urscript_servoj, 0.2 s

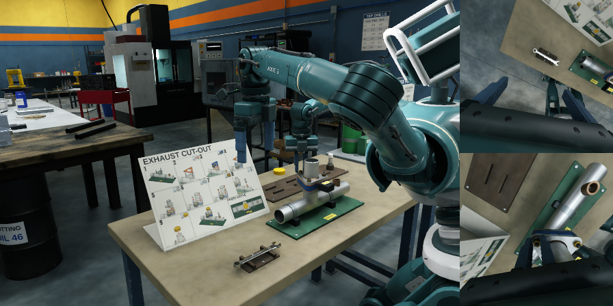R joints 107 21 -102 99 -75 82 -46, 427 -38 154, -1 -1 -100, -85 -52 1, 16. L joints -5 121 26 106 126 -99 27, 352 370 335, 0 0 -100, 0 -100 0, 110. Torso joints 376. Base. Camera -58 1002 554, 59 -76 -28, -80 -60 -4
servoj([1.8613, 0.3584, -1.7888, 1.7257, -1.3115, 1.4297, -0.8009]) # right
rq_move(218) # right
servoj([-0.0800, 2.1163, 0.4507, 1.8430, 2.1958, -1.7209, 0.4710]) # left
rq_move(0) # left
set_torso([0.376])
set_base([0.000, 0.000, 0.0000])

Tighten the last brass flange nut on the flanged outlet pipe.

servoj([1.8331, 0.3582, -1.7559, 1.7188, -1.3377, 1.4572, -1.1528]) # right
rq_move(192) # right
